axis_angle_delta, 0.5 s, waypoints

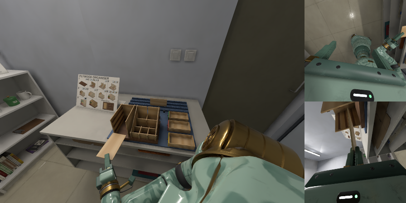R 459 -141 72, 89 -45 -3, -1 3 -100, 3. L 402 219 361, 0 0 -100, 0 -100 0, 110. Base. Head -51 33. Camera 127 -70 562, 52 -66 -54, -78 -62 0

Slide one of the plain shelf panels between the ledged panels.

right position: 1.1 -1.1 0.1; rotation: -0.08 0.12 -0.99 1.9; gripper: 0.0
left position: 0.0 0.0 0.0
base: 0.0 0.0 0.0
